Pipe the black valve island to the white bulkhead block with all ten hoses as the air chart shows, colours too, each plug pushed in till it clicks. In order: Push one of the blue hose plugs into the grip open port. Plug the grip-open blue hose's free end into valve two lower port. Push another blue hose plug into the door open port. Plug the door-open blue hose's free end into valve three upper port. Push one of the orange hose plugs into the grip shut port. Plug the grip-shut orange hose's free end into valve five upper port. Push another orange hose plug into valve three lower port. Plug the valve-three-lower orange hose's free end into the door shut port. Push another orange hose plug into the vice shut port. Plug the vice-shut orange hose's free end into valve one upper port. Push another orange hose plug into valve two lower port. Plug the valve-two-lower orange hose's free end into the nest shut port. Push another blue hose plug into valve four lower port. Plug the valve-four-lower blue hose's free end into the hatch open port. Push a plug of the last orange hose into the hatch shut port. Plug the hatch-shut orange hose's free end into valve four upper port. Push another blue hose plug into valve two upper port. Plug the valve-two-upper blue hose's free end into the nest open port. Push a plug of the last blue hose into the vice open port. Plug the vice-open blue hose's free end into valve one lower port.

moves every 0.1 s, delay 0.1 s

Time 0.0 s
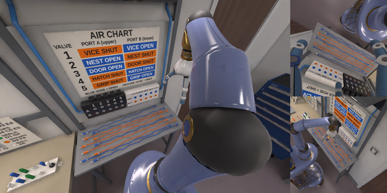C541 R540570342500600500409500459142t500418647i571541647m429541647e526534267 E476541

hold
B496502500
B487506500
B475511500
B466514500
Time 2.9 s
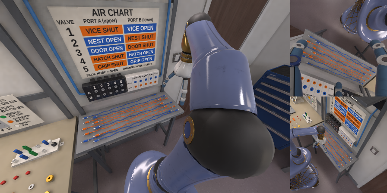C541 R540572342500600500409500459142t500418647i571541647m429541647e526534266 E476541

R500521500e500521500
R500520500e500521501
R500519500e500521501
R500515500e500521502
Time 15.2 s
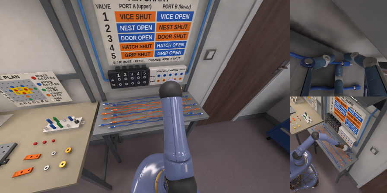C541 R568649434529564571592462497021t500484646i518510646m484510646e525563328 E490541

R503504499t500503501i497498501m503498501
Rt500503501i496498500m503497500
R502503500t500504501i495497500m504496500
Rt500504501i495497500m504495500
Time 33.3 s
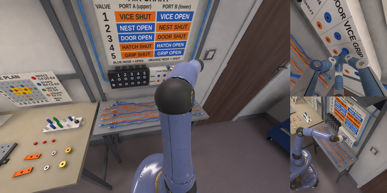C541 R550590410484563576577460550001t500494647i508505647m493505648e517541294 E490541

hold
hold
hold
R500500500t500494499i502500499m497500498
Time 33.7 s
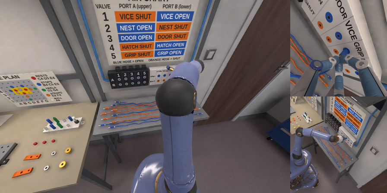C541 R550591409484563576577460550000t500494647i508506647m493505648e517541293 E490541

R500500501t500486499i507503499m491503498
R500499500t500484499m490504498
R501498498t500488500m492503498
R502495495t500498500m497502500
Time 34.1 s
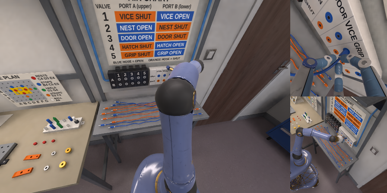C541 R550590409484563576577460550019t500480646i513508646m485508646e517541293 E490541

R502492491t500503501m501500501
R503487483
R504482478
R504482479t500501500e505494479
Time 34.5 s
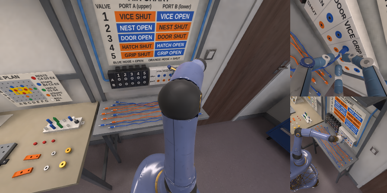C541 R551586404484563576577460550020t500482647i515509646m484509647e521538285 E490541

R504486484e496498488
R501492492e494500496
hold
hold
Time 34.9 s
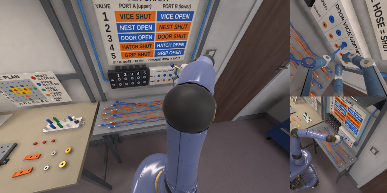C541 R552582399483563576577460550019t500482647i515509646m485509647e520537282 E490541

hold
R495495491500498500500t500499500i502501500m499501500e496499493
R488491483499496500500e486500489
R475492477499495500500e471503489
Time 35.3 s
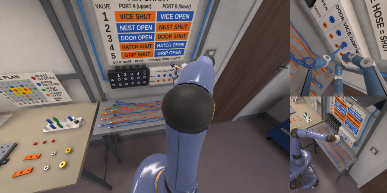C541 R551581396482563575576461551020t500482647i516509646m484509647e517537280 E490541

R463497476499493499500t500499500
R454502476499492499500
R451507477499491499500
R449514481498491499500e468510483
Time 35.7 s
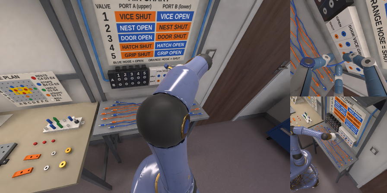C541 R533581385475564572570460560022t500481647i517510646m484510647e500541274 E490541

R448518484498491500500e475510482
R449522487498491500500e479509484
R450524490498491500500e483508487
R451527495498490499500e488506491
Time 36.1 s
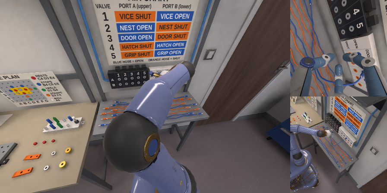C541 R511589379467566567561461569022t500480647i517510646m484510647e491545267 E490541

R452529498498490499500e492504494
R453531501498491500500
R454532504498491500500
R456534508499491499500
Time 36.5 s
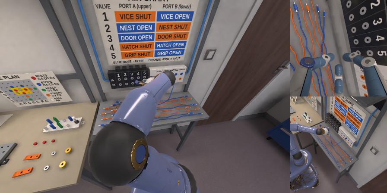C541 R493601379460568561553462576022t500480647i517510646m484510647e487546266 E490541

R457534511499491499500
R459535514499491500500
R460535517498491500500e496507529
R461535520499492500500e489513532
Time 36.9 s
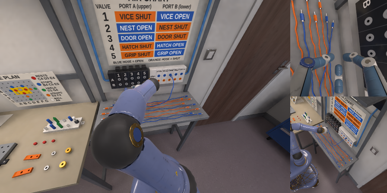C541 R475615384453570554542463583022t500480647i517510646m484510647e485549276 E490541

R462535521499492500500e481521533
R463535523499492500500
R466535524499492500500
R471533523499494500500
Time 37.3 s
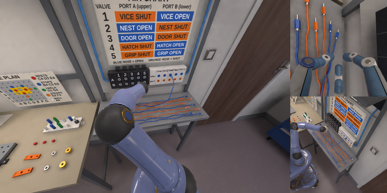C541 R459630392448571547531465588022t500480647i517510646m484510647e477559289 E490541

R476529520500495500500
R483524515500496500500
R489519511e492518514
R495511506
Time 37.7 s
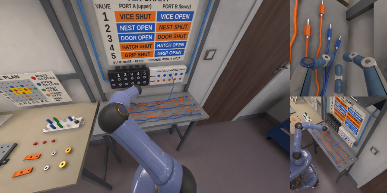C541 R449641400446572542525466591022t500480647i517510646m484510647e473568298 E490541

hold
hold
R500499500500499500500
hold
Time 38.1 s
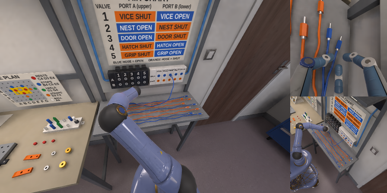C541 R448643401445572543525465590022t500480647i517510646m484510647e472569299 E490541

R498500501t500501500i499500500
R493501503
R488501504
R486501504
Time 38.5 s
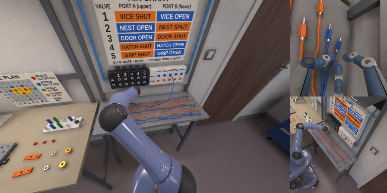C541 R446643401445572542524465591021t500481647i516510646m484510647e471570299 E490541

R485501504
R484502505501501500500
R486504505
R490508504
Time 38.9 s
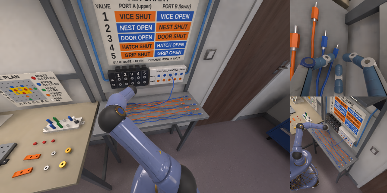C541 R440644403446572543525465590021t500481647i516510646m484510647e470573300 E490541

R496508507
R499505511
R502503512
R502501511
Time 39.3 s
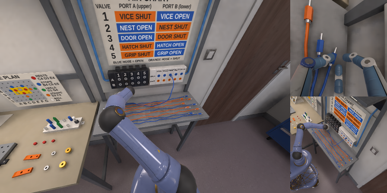C541 R438647407446572543525465590021t500481647i516510646m484510647e469576303 E490541

R502500508
hold
hold
hold
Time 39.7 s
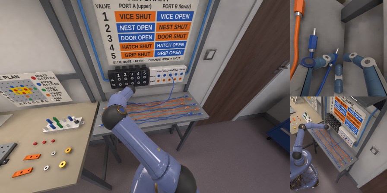C541 R438647409446572543525465590021t500481647i516510646m484510647e470577305 E490541

hold
hold
R500499501
hold
R500499500
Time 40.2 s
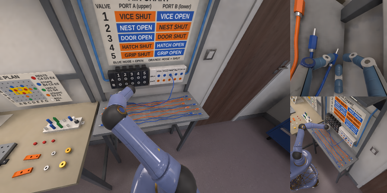C541 R438647410446572543525465590021t500481647i516510646m484510647e470577305 E490541

hold
hold
hold
hold
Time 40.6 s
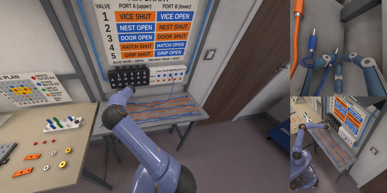C541 R438647410446572543525465590021t500481647i516510646m484510647e470577305 E490541

R504499499i500499500m501499500
R508499497499501500500e499499497
R512500496499502500500
R512502495
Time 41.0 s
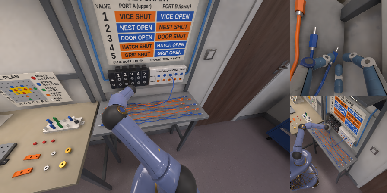C541 R441647409446572543526465590020t500481647i516509646m484509647e470576304 E490541

R509504496500501500500
R505507498
R501508500
R501506500
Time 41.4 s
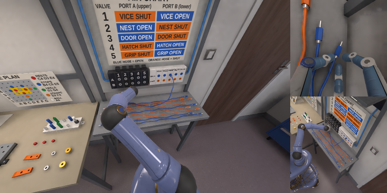C541 R444649408446572544527465590019t500483646i516509646m485509647e470576304 E490541

hold
Rm499500500
R500504501
Rt500496502
Rt500499502i498499501m501498501
Rt500502501i496498500m503497500
